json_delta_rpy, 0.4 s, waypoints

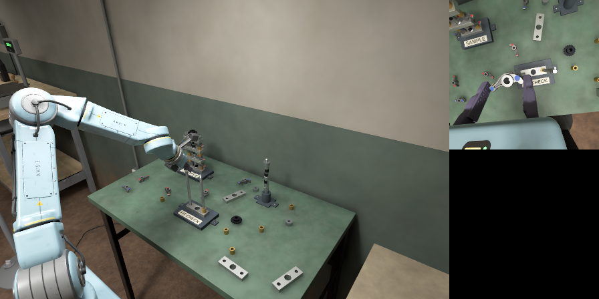R 584 111 211, 58 0 -82, -1 -100 -1, 58. Base. Camera -26 -592 767, 67 58 -47, 63 -77 -5

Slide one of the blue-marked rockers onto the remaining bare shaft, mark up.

{"arm": {"position": {"x": 0.0, "y": 0.1, "z": -10.3}, "grip": 0.68}, "base": {"forward": -0.2, "left": 0.0, "turn_left": 0.0}}
